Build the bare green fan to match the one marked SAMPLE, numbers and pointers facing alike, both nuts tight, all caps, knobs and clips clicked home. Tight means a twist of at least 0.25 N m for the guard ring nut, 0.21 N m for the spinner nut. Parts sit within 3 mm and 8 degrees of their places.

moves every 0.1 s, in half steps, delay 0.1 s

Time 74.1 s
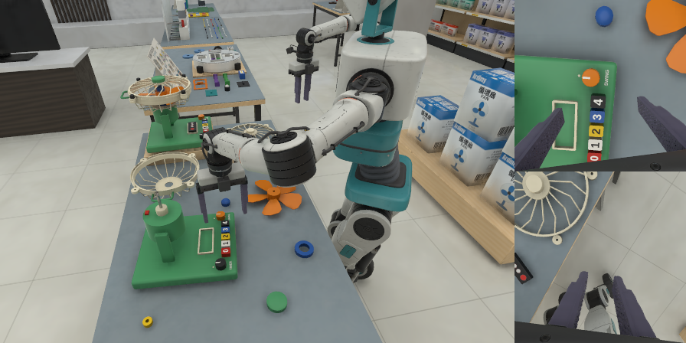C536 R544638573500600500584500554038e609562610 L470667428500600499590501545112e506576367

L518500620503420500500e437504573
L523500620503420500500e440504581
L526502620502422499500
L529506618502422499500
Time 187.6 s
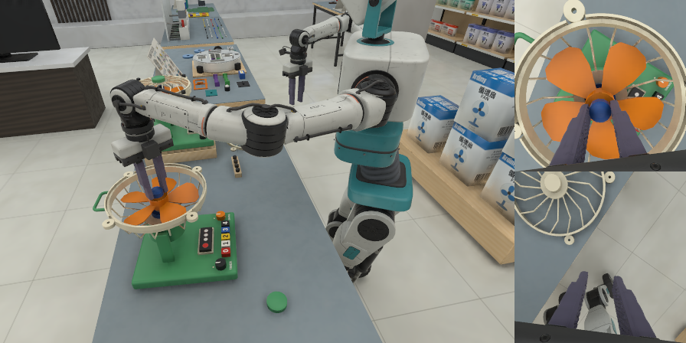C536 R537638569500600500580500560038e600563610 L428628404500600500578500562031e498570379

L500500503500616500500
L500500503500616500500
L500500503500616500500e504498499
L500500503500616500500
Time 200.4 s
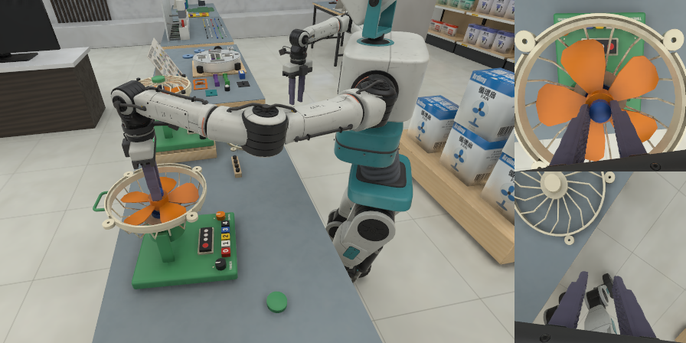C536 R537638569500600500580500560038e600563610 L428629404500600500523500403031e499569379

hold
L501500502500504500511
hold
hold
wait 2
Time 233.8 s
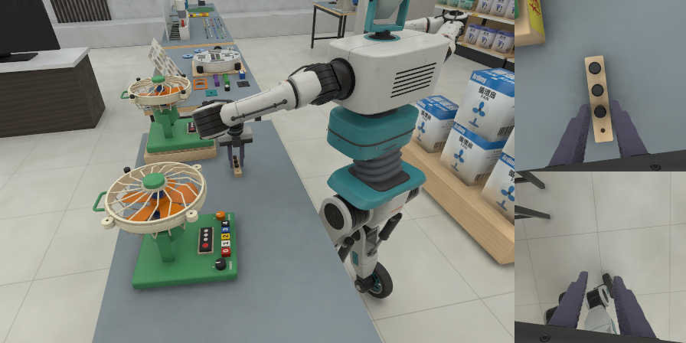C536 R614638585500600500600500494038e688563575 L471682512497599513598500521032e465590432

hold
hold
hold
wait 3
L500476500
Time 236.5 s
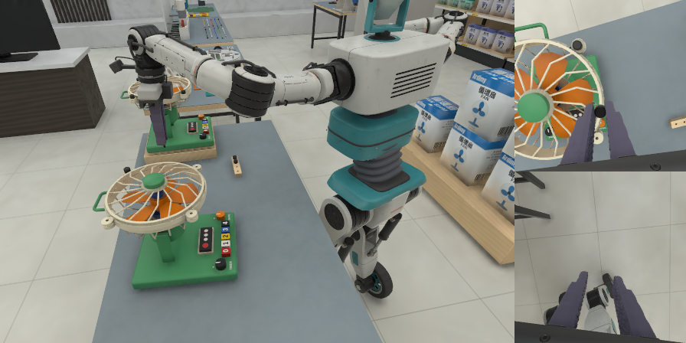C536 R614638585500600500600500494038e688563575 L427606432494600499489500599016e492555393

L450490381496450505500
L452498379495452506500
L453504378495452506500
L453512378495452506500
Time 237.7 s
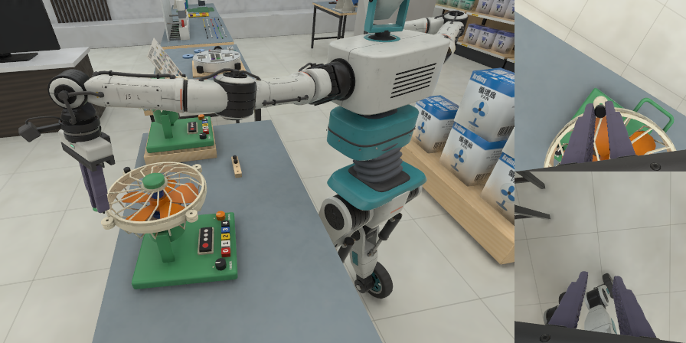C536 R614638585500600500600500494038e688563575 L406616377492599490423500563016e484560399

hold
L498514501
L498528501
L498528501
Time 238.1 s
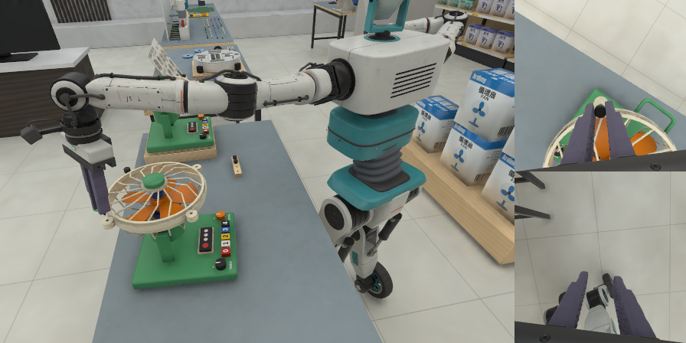C536 R614638585500600500600500494038e688563575 L405619377492599489423500564016e484561399

L500524500
L500526500
L500530500
L500526500
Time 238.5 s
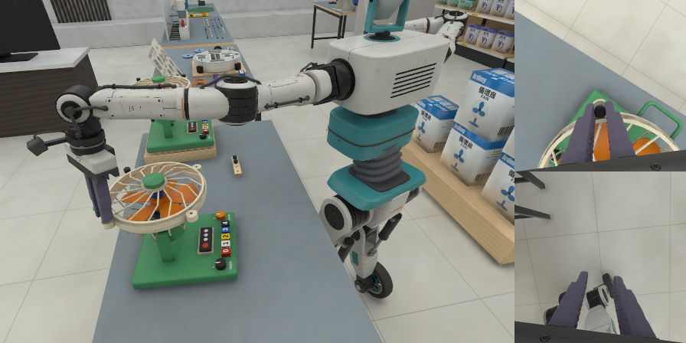C536 R614638585500600500600500494038e688563575 L406624377492599489423500564016e485562398

L500518500
L498518501
hold
hold
L498506501
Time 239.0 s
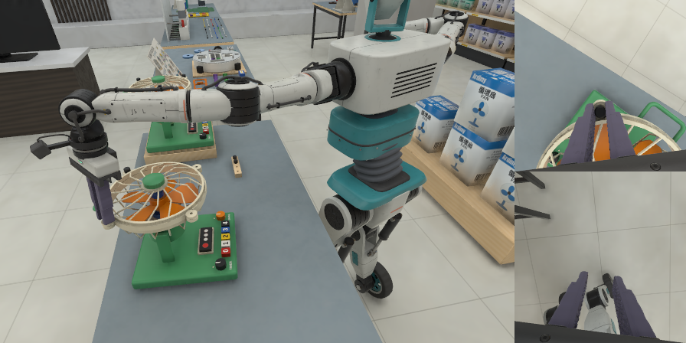C536 R614638585500600500600500494038e688563575 L406625377491599489423499563016e485563397

L498496501
L498494501
hold
L498496501
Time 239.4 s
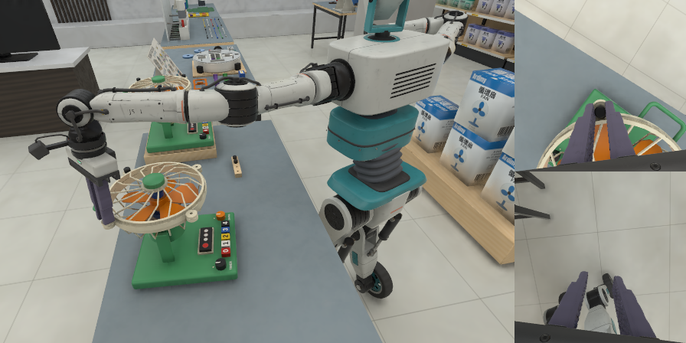C536 R614638585500600500600500494038e688563575 L406625377492599490423500564016e485563398

hold
L498498501
hold
hold
L498498501500500500510
L498498501500500500509
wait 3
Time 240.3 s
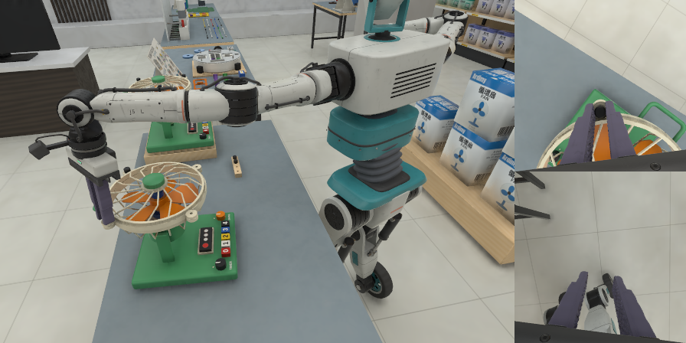C536 R614638585500600500600500494038e688563575 L405625377492599490423500564026e485563398

hold
L500488500
L500468500
L502460499500500500507
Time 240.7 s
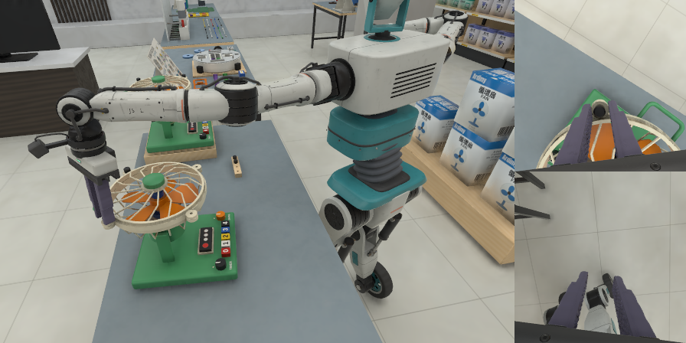C536 R614638585500600500600500494038e688563575 L405623377492599490423500564025e484562398

L502464499
L500478500
L498492501
hold
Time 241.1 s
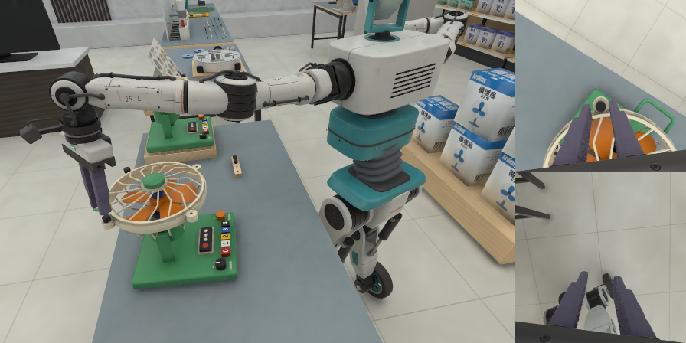C536 R614638585500600500600500494038e688563575 L406616377492599490423500564032e484560399

hold
hold
hold
B500500504
B500500517
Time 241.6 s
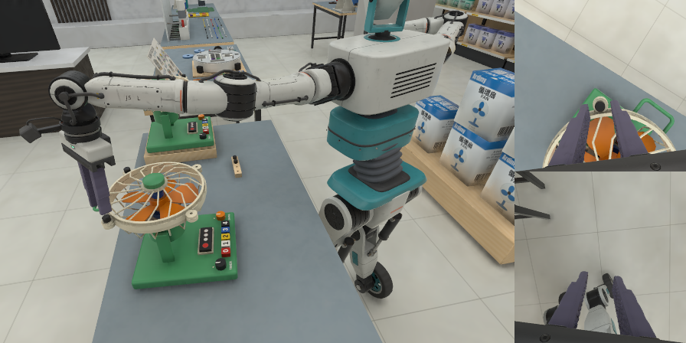C536 R613638585500600500600500494038e687563576 L406616376492599489423500563032e484560399

B500500533
R497500500 L502500496 B500500548
L502500496 B500500559
L502500496 B500500565
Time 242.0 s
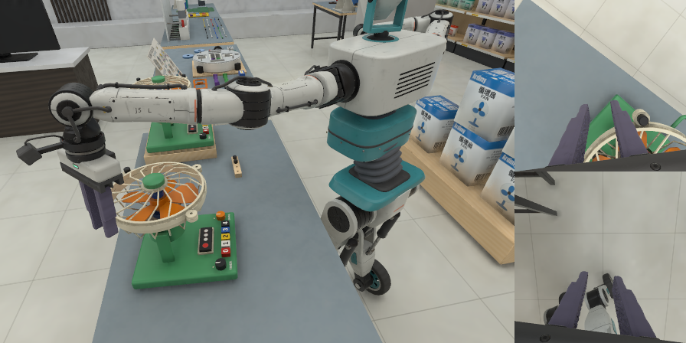C536 R598638586500600500600500508038e672563587 L421616351493599488415500552032e495560384

B500500564
B500500559
R500500500 B500500549
B500500535
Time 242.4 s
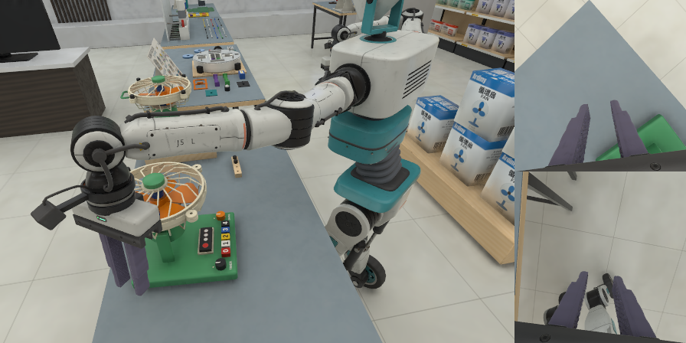C536 R577638584500600500597500526038e650563599 L446616321495599488407500536032e513560367

L498500504 B500500518
R501500502
R503500500 L498500504
L498500501
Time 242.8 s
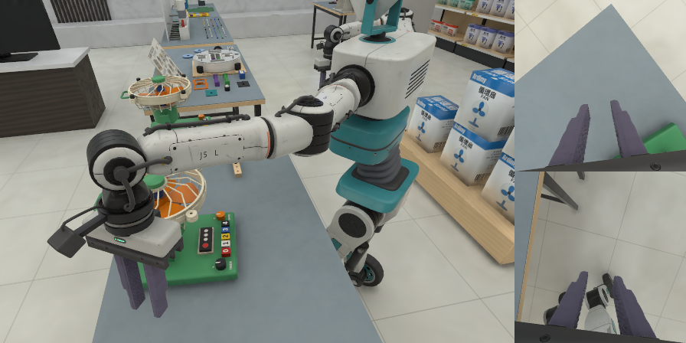C536 R574638584500600500596500529038e647563601 L450616317496599488406500533032e516560365

hold
hold
hold
L496496532500508500500
L493492569500518497500
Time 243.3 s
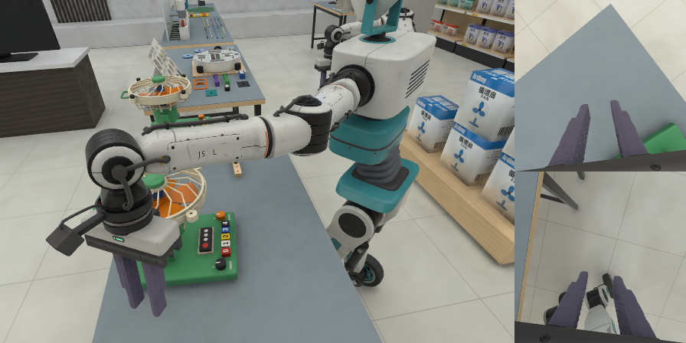C536 R574638584500600500596500529038e647563601 L450616318496599487406500534032e518560364

L495488598501530494500
L495486615501538494500
L494486624501542494500
L495486625502542493500
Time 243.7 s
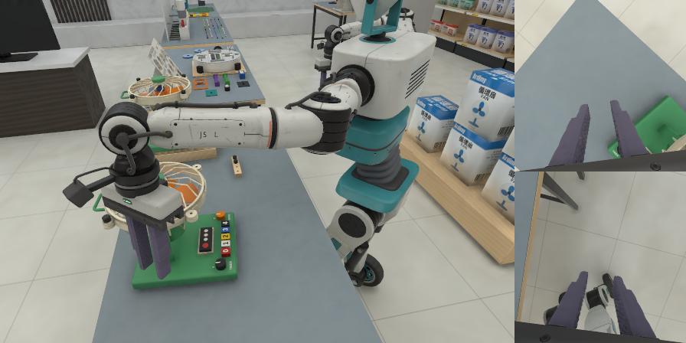C536 R574638584500600500596500529038e647563601 L449614340496599488417504555032e525558362

L496486627502542493500
L499488627504544495500
L502492628504544495500
L502496628504544495500
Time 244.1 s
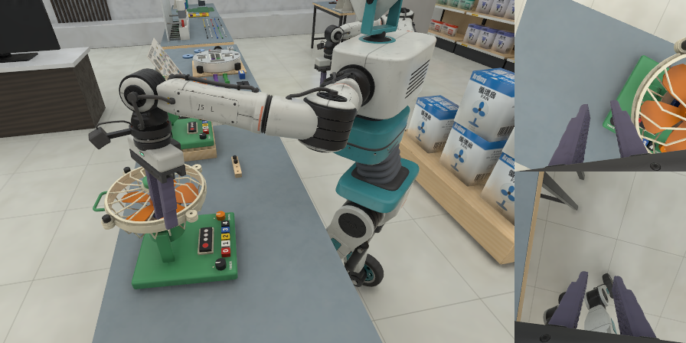C536 R574638584500600500596500529038e647563601 L448611368496599489439506579032e523558363

L503498629502544493500
L504500628502542496500
L504500628503542498500
L507500629507544500500
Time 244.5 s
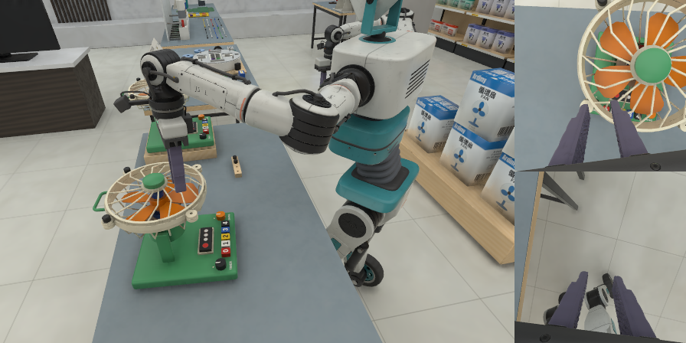C536 R574638584500600500596500529038e647563601 L449610396496600491468507594032e514561366

L508502630512544503500
L508502630515544507500
L511506631516544508500
L513514629516544505500
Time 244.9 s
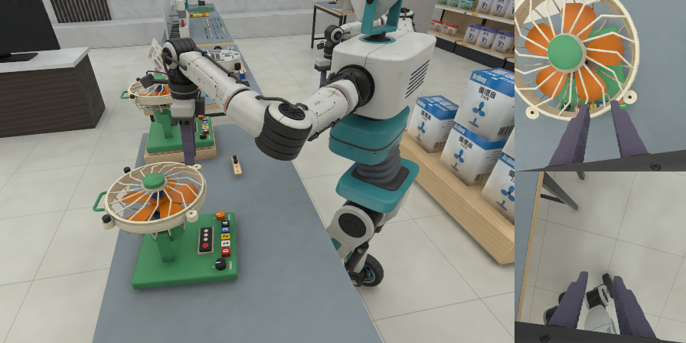C536 R574638584500600500596500529038e647563601 L451610421492600499497501600032e506566370

L515528623506544498500
L518544613494542492500
L518560606487542492500
L519570600485542493500e434556593
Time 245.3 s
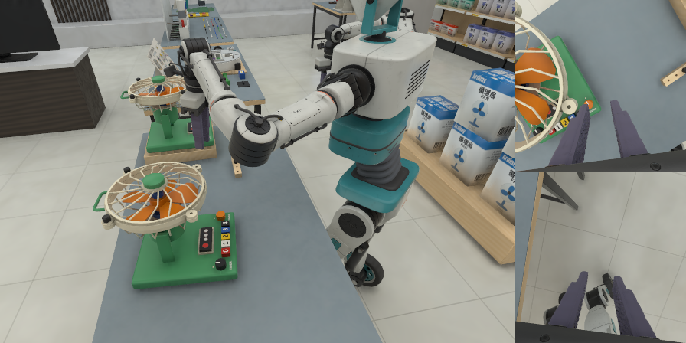C536 R574638584500600500596500529038e647563601 L454616447494600505530497595032e491577382

L521574596488542494500e449536587
L519572597492542496500e460526581
L519574597498542497500e470524574
L519574597502542499500e477530571
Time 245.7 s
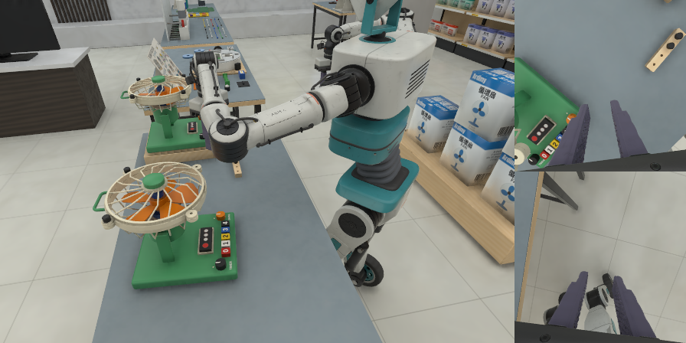C536 R574638584500600500596500529038e647563601 L459634472499600496562504578032e477588407

L522574598504542499500
L522576598504542499500
L522576598504542499500
L524578597504544499500
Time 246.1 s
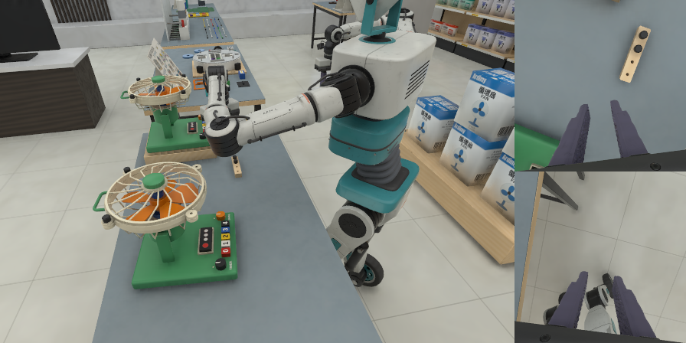C536 R574638584500600500596500529038e647563601 L464651494499600498584502554032e474597424

L522578595504544499500
L522574591503540500500
L517566571503532500500
L511554549503522500500
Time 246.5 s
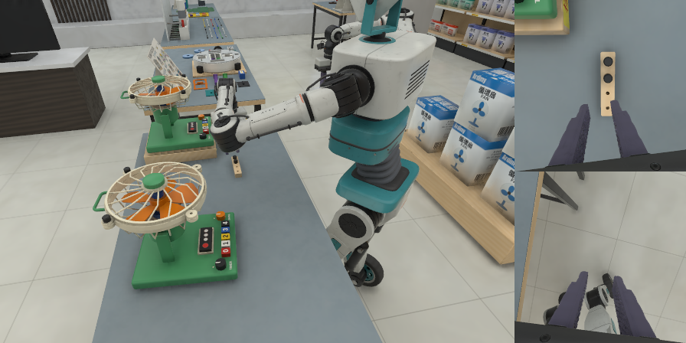C536 R574638584500600500596500529038e647563601 L469667514500600499597500525032e476604441

L505530524503510500500
L500510507503504500500
hold
L500500500
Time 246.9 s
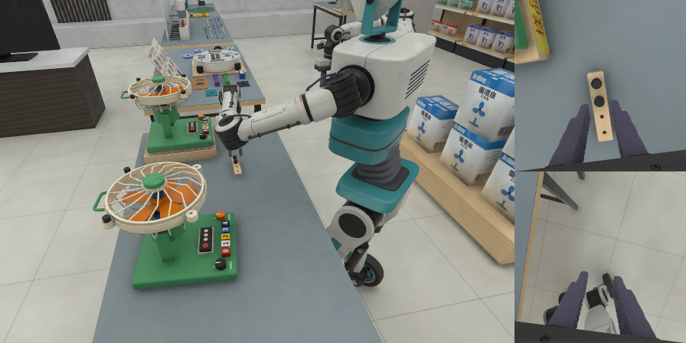C536 R574638584500600500596500529038e647563601 L470673518500600500598500518032e477606444

hold
hold
L499520498500508500500
L498540497500514500500
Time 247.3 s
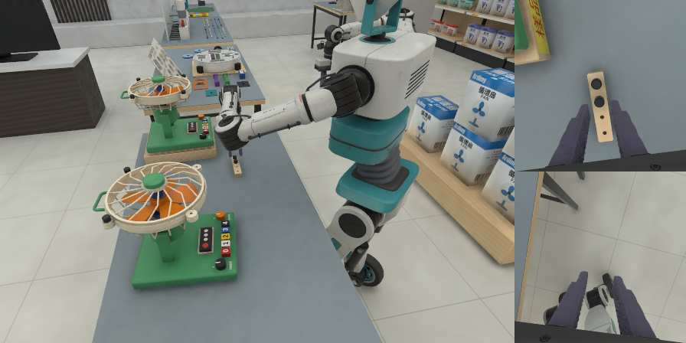C536 R574638584500600500596500529038e647563601 L470674519500600500599500515032e478606444

L499542498500510500500
L498532501
L500518500
Le498494501
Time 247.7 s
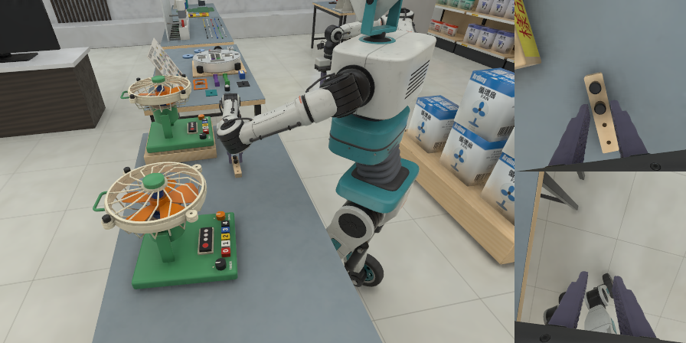C536 R574638584500600500596500529038e647563601 L470682518500600500599500511032e479609444

L500500500500500500500
L500500500500500500468
hold
hold
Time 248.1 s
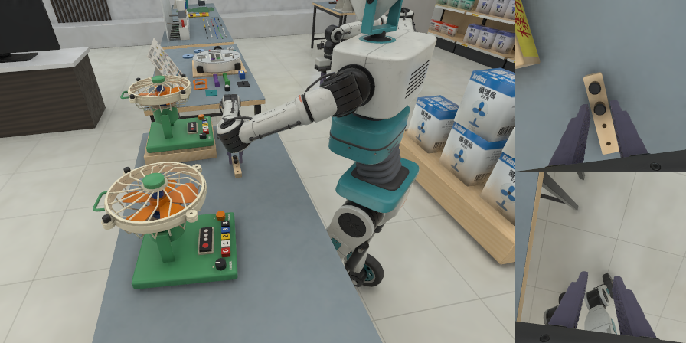C536 R574638584500600500596500529038e647563601 L470682518500600500599500511031e479608444

hold
hold
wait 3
L500476500
L498450497
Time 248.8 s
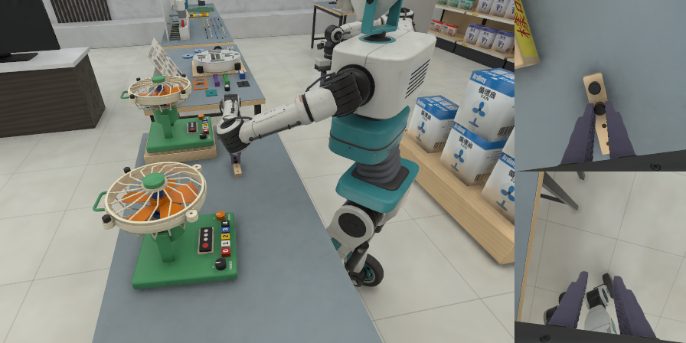C536 R574638584500600500596500529038e647563601 L470681518500600500599500511016e478607444

L494426475500498500500
L488416449500492500500
L482416424499486498500
L479420407499484498500
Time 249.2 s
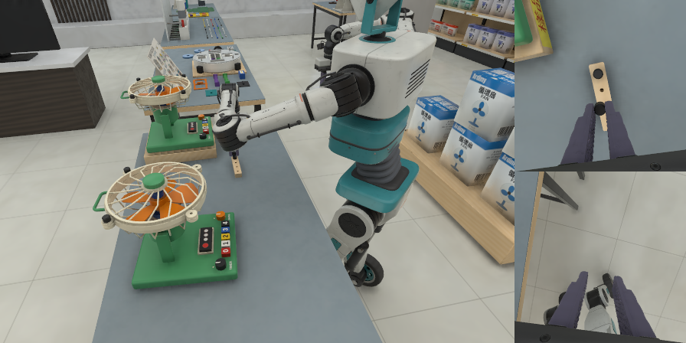C536 R574638584500600500596500529038e647563601 L468665511499600501599501515016e475600433

L480424398499482498500
L481424395499482498500
L481424395498482497500
L482424397498480497500
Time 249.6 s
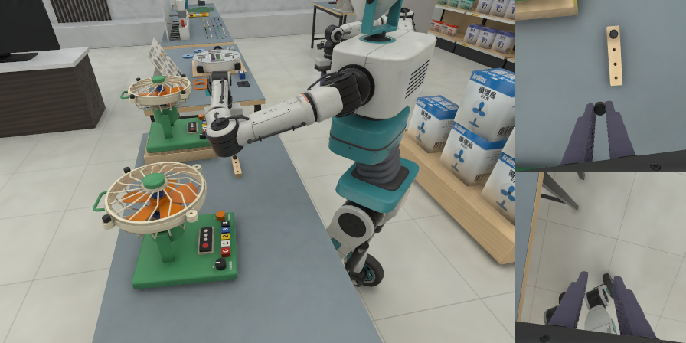C536 R574638584500600500596500529038e647563601 L464648489499600501596500528016e476592412

L483426396497480500500
L485426395497482500500
L486424396499482498500
L486424396499480498500
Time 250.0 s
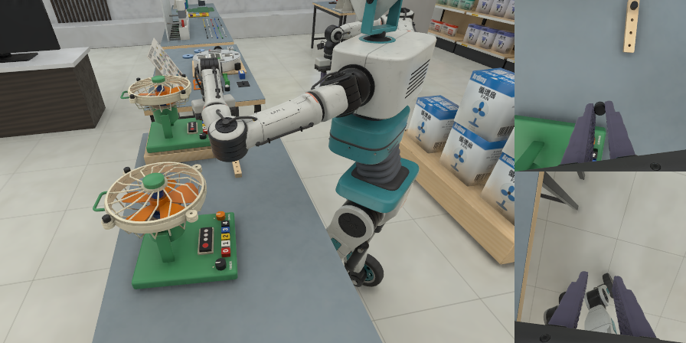C536 R574638584500600500596500529038e647563601 L460631466499600500591500541016e482582394

L487426398503480500500
L487426398508482504500
L488432395511482505500
L490442391509482506500e583464424
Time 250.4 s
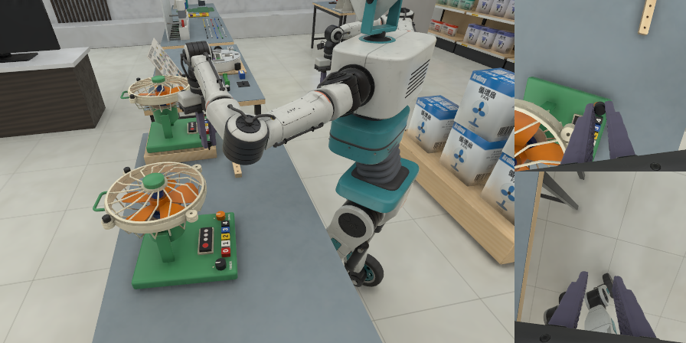C536 R574638584500600500596500529038e647563601 L457615444497600505584500554016e496573377

L490456384504482505500e581474438
L492472377498480501500
L496488372492480496500e562472467
L498496368489482491500e560452476
